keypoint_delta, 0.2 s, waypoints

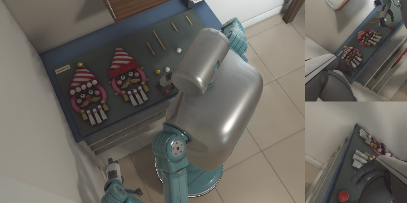R 41 1493 709, 0 100 -1, -98 0 -20, 40, tips 15 19 124, 24 74 125, 6 75 125. L -168 1272 214, 0 100 0, 29 0 -96, 96, tips 15 12 123, 21 -106 124, 4 -106 125. Base. Camera 1553, -2 92 39, 100 2 0

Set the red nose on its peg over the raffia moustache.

R500517499495500501504500503t500501500i500500500m500500500
